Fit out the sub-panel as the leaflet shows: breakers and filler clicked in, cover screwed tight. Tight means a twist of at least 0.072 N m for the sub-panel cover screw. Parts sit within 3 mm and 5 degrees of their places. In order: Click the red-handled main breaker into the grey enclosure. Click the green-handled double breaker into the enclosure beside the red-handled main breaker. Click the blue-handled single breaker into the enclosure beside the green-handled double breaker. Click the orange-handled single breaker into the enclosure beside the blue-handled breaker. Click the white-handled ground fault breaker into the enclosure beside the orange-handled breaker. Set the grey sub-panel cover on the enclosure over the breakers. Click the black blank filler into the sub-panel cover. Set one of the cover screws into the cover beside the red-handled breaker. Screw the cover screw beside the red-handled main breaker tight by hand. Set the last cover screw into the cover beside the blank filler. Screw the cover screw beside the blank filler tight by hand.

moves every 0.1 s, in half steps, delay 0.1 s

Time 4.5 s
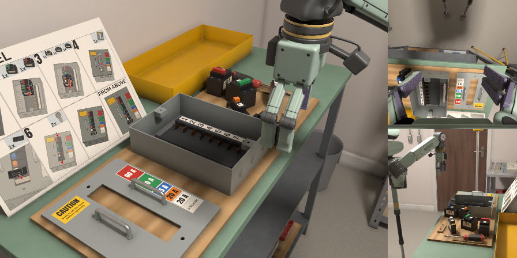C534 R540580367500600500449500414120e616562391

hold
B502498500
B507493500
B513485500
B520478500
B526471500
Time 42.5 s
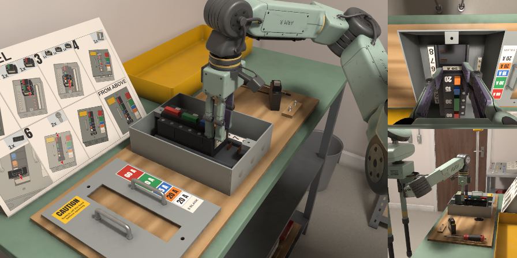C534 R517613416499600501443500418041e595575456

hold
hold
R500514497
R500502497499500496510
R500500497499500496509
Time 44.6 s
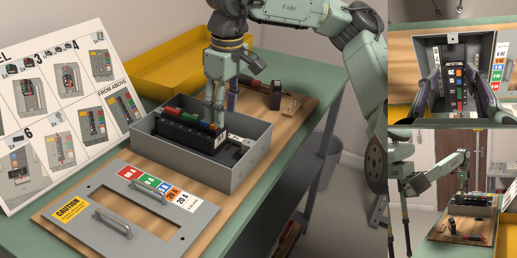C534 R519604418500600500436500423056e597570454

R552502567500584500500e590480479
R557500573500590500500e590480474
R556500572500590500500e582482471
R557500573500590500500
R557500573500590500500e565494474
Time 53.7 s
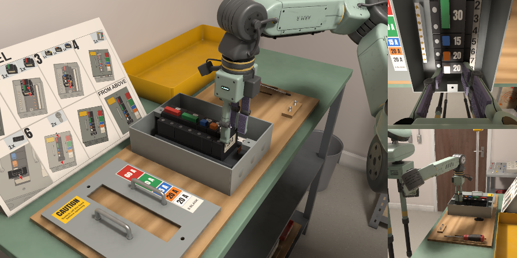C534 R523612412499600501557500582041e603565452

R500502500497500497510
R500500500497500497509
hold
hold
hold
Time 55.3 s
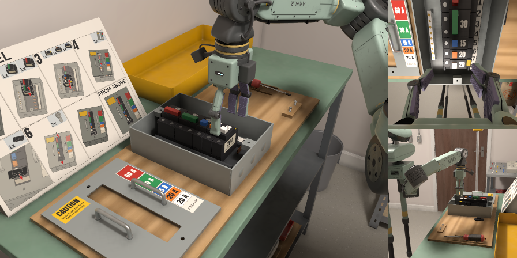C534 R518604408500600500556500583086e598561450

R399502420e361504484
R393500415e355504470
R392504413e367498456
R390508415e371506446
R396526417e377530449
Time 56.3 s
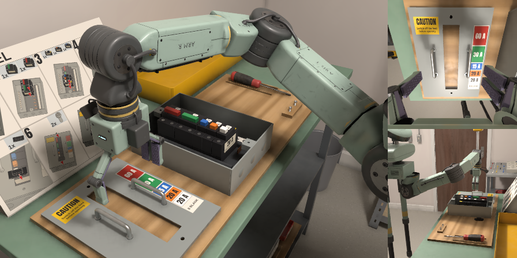C534 R472613371501600500556499583120e538568431

R499502501
hold
hold
R500500500
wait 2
R501524501
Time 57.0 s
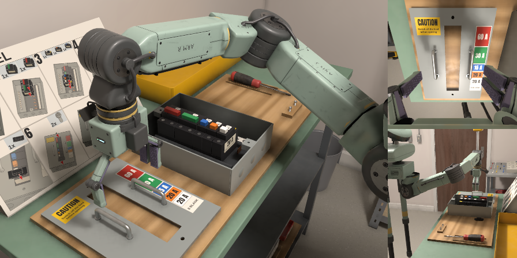C534 R472614371500600500556500583120e538568431

R503546500
R501556501
R500550500
R500538500
R500526500
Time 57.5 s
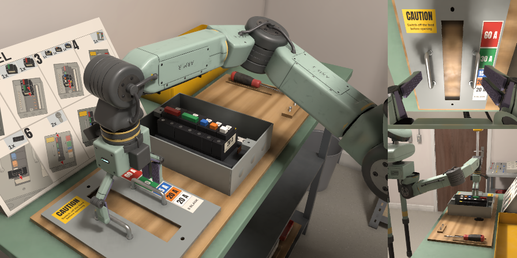C534 R472625371500600500556500583120e538572433

hold
hold
hold
R500500500500500500460
R500500500500500500460
R500500500500500500460
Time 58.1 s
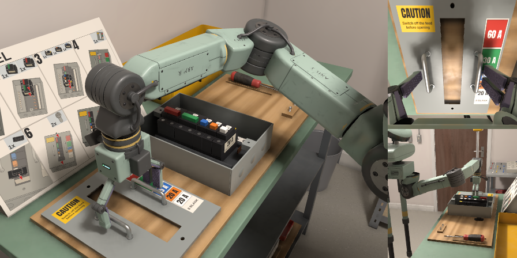C534 R472627371500600500556500583120e538574433

R500500500500500500460
R500500500500500500460
R500500500500500500490
R500500500500500500490
R500500500500500500490
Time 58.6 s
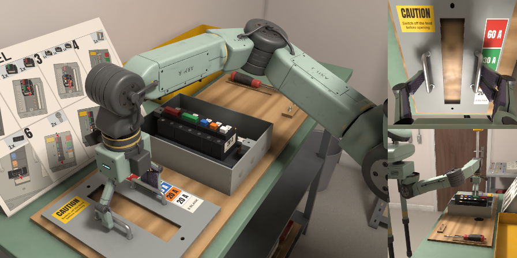C534 R472627371500600500556500583107e538574433

hold
hold
hold
hold
R500488500
R500472500
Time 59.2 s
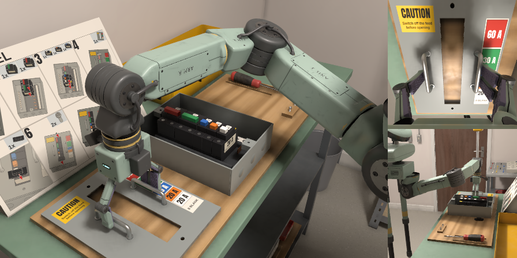C534 R472627371500600500556500583107e538574433

R500442500
R503418500
R507402510
R516406524
R533424546
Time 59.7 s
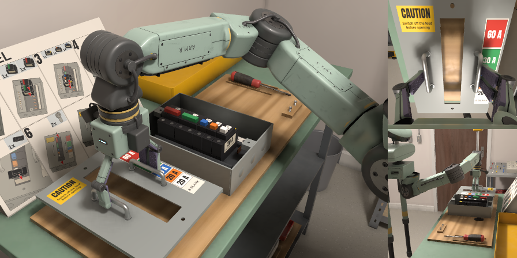C534 R473612372500600500556500583107e539567431

R546448565e554490536
R552472576
R553488580
R556496583
R557498582
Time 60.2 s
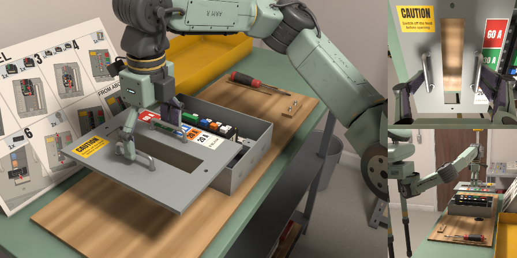C534 R484600389499600500556500583107e554564441

R554498579
R556498580
R556496580
R554496579
R549496570e574500513
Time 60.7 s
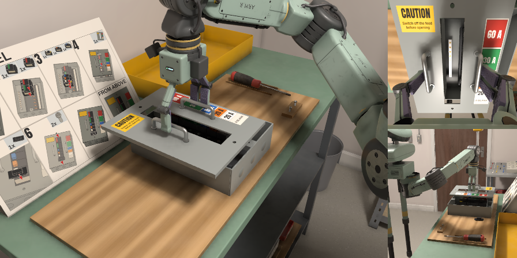C534 R499601410499600500556501583107e574569451

R539498558e564488504
R523502534e538492501
R510508515e516504504
R501514504e504508504
R500516500e503508503
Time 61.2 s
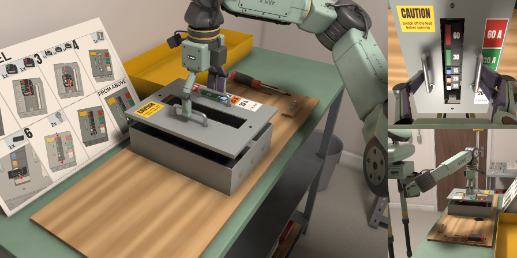C534 R507602423500600500556500583107e587569453

Re501504501
R501500499
hold
R500496500
hold
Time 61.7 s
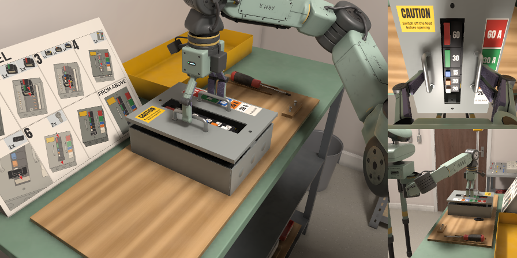C534 R507605423500600500556500583107e588570454

hold
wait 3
R500500500
R499506499
R499508499
R500508500
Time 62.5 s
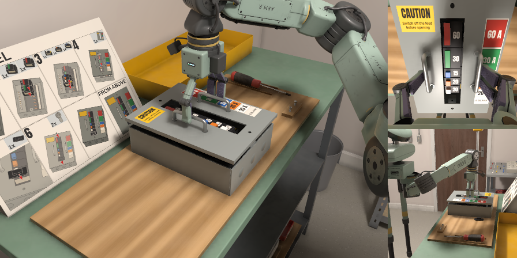C534 R507606423500600500556500583107e588571454

R500508500
R501508499
R501508499
R501508501
R500508500
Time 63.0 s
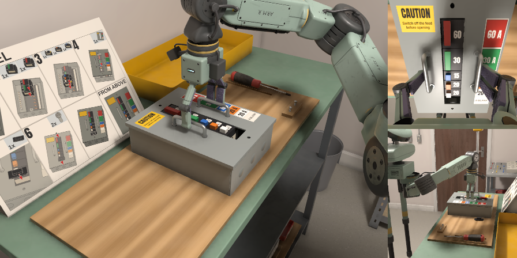C534 R507609423500600500556500583107e588572454

R500506500
R500506500
R500506500
R500496500
R501496499
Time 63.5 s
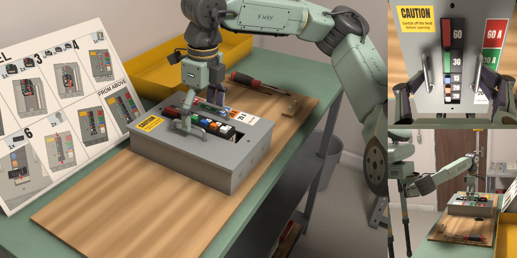C534 R507611423500600500556500583107e588573455

hold
hold
R500496500
hold
R500500500500500500511
hold
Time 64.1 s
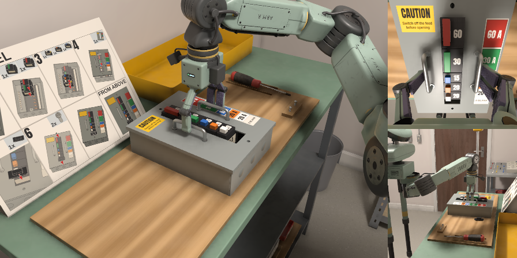C534 R507611423500600500556500583107e588573455

hold
hold
hold
hold
R500486500
R500470500500500500460
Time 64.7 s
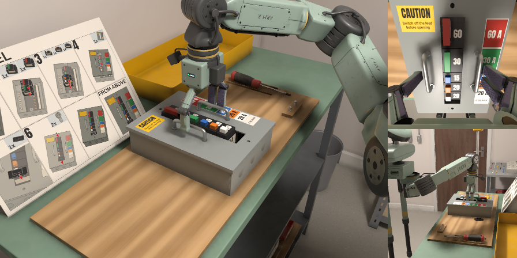C534 R507611423500600500556500583118e588573455

R500454500500500500460
R500450500500500500460
R501464501500496500460
R501484507500490500460
R503496525500472500460
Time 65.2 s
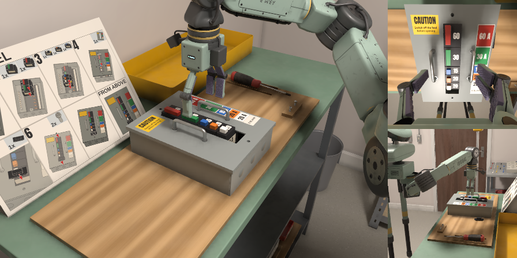C534 R507601423500600500555500583095e587568453

R506500542500450500460e517504503
R510500561500428500465e527500501
R513500572500414500500e530500501
R513500575500408500500e528498500
R513500575500408500500e525498500
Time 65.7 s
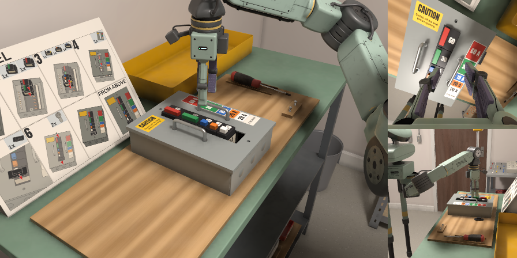C534 R509600435500600499508501600050e592570454

R513500575501408501500e521496498
R512506573503410500500e516504501
R512522573503412500500e517506503
R510544566500416500500e517524508
R509572551500436500500e520528508
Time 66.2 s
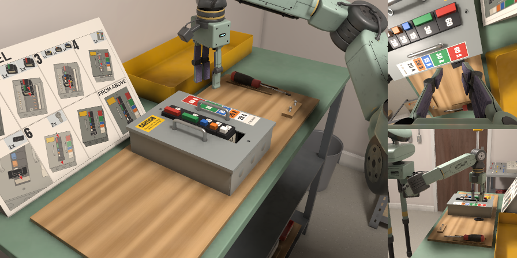C534 R512602454500600500433500574042e597570454

R505586532501458501500e521524507
R503574517501480501500e517520506
R501548504
R501522499
hold
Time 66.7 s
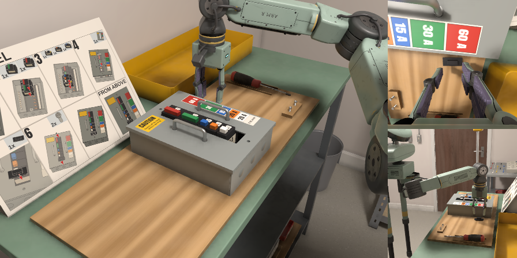C534 R513620463500600500412500547042e602577456

R500500500
hold
hold
hold
hold
R499512501
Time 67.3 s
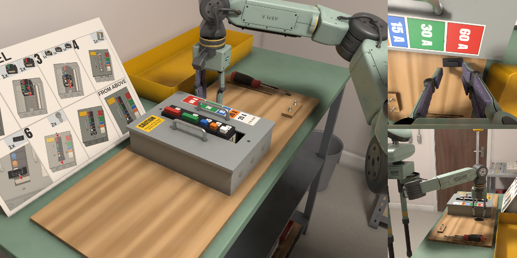C534 R513621462500600500412500548042e602577456

R497524503
R497532503
R499528501
R500520500
R500512500
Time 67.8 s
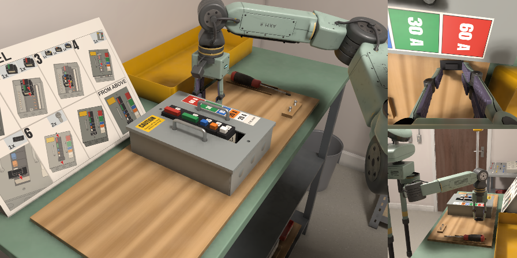C534 R513627463500600500412500548042e602580457

R500506500
hold
hold
R500500500500500500460
R500500500500500500460
R500500500500500500460
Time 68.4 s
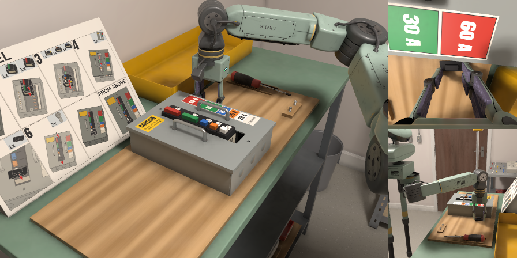C534 R513628463500600500412500548041e602581457

hold
hold
hold
hold
hold
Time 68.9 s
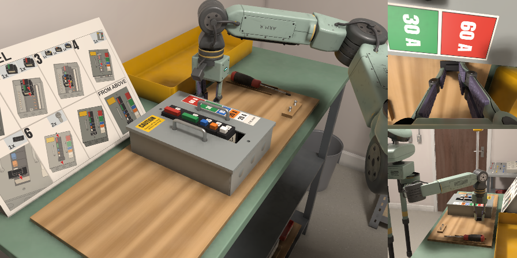C534 R513628463500600500412500548027e602581457

hold
hold
hold
hold
R500484500
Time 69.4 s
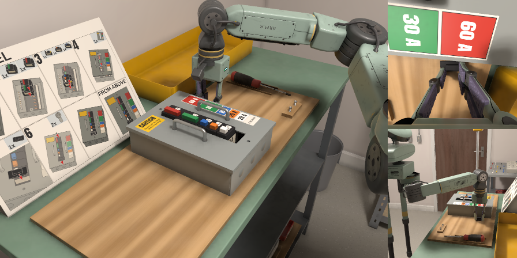C534 R513628463500600500412500548027e602581457

R500464500
R500434500
R500410497501502499500
R504398487501512499500
R508400469500528500500
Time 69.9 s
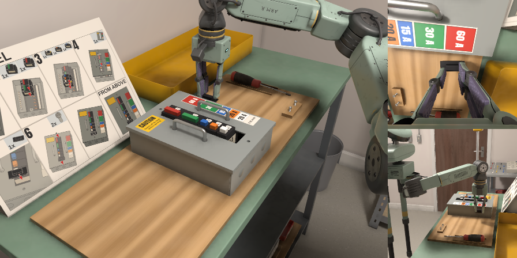C534 R513613463500600500413500549027e601575455

R516424440500552500500
R523452416499572499500
R527478401499584499500e534454474
R527494398497588500500e528480486
R527502398497590500500e520500497
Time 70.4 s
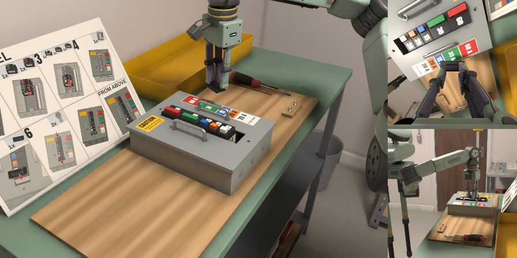C534 R518598443500600501454499589027e605560449

R527504398497592500500e511508503
R529502397497592500500e503506503
R529500397499588499500e499502501
R523502411499578499500e494496500
R518506428497564500500e487504504
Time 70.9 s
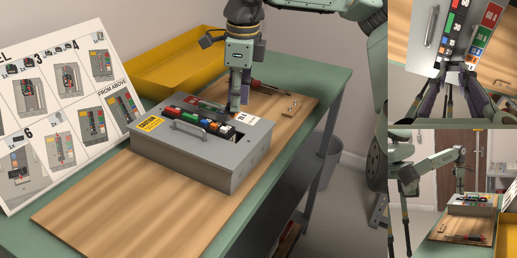C534 R526598416500600501533499594027e608560448

R511518455497540500500e492512509
R505532480497518500500e499514507
R503538494e501514507
R501532499500502500500e501514507
R500518500e500508503
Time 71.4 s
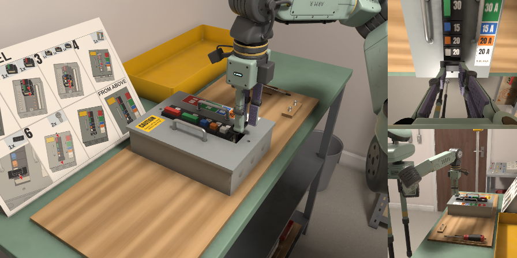C534 R528604408500600500556500583027e607562449

Re500502500
hold
R500500500
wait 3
R497506500
R496512501
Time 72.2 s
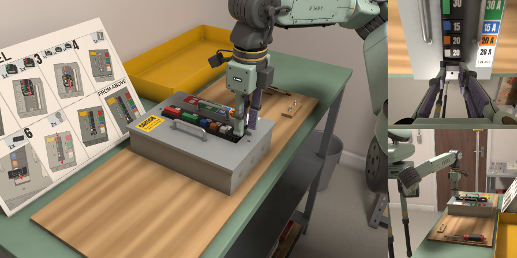C534 R528606408500600500556500583027e607562450

R496514501
R497512503
R499510501
R500512500
R500514500
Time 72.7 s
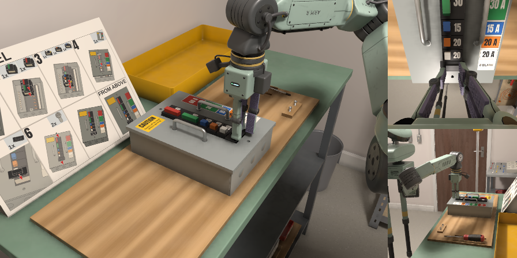C534 R528609409500600500556500583027e606564450

R500516500
R500524500
R500530500
R500530500
hold
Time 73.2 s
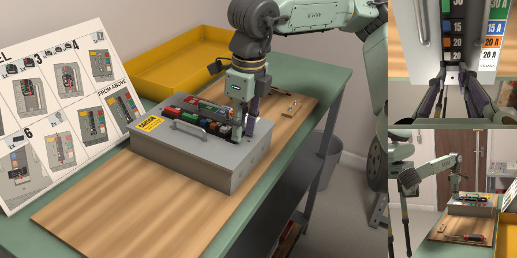C534 R528610409499600501556500583027e606564451

hold
R500526500
R500524500
R500514500
R500502500497498497510
R500500500499498499509
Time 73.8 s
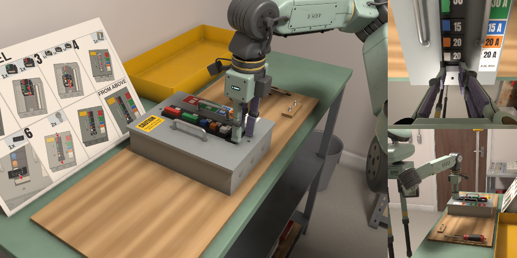C534 R528611409499600501557500582027e607564450

hold
hold
hold
hold
R500488500
R500478500500500500484
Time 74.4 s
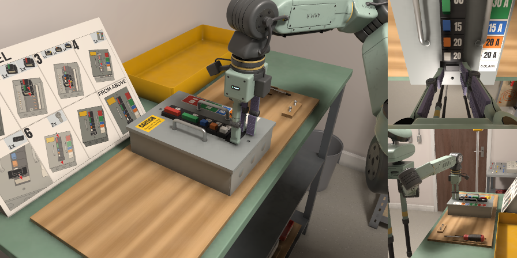C534 R528610409500600500556500583036e607564450

R500474500
R503478503
R511488517500498500500
R524496535500494500500
R547500566499488499500
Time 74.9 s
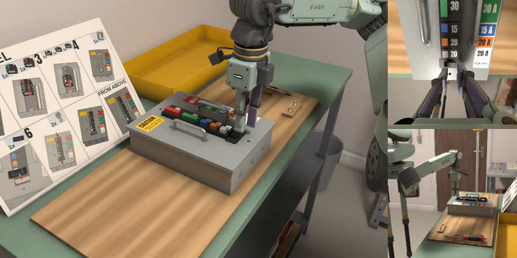C534 R529605411500600500555500584020e608563450

R567500591500482500500
R580502607500478500500e604538482
R583502612501478499500e613508459
R586508615501478499500e608492444
R584520614501478499500e593494443
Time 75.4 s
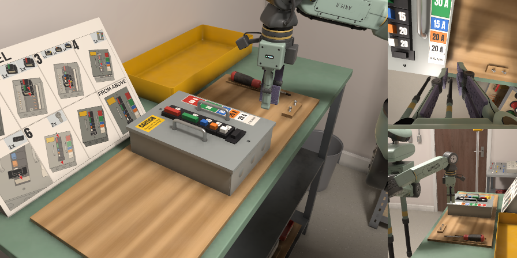C534 R548605436500600499540501592020e631572447

R583546612501478499500e579514454
R574566604503480500500e562514460
R556562577503486500500e545516471
R539546552501490499500e525516486
R517524525
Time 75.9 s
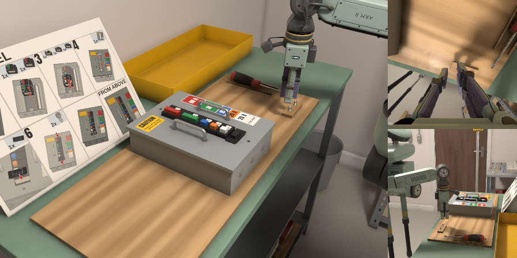C534 R566618462500600499524501597020e650575436

hold
hold
hold
hold
hold
hold
